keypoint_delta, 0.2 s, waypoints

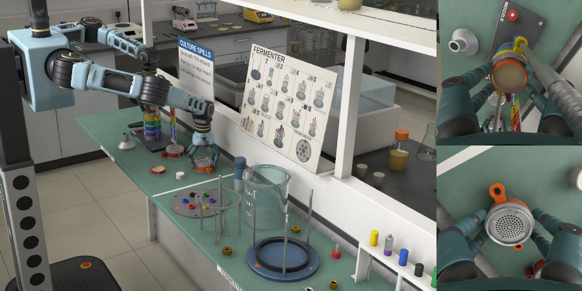R -59 900 1871, 0 100 0, -99 0 -17, 64, tips 18 -40 131, 19 41 131, -19 41 131, -19 -42 131. L -284 771 2141, 0 100 0, 63 0 78, 46, tips 19 31 131, 19 -31 131, -19 -31 131, -19 31 131. Base. Camera 925, 0 41 91, 100 0 0

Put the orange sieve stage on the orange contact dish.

R500500500483500497517500503t500501500i500494500m500494500r500505500 L500482500510499512490499488t499509500i500493500m500491499r500509499 B500500500
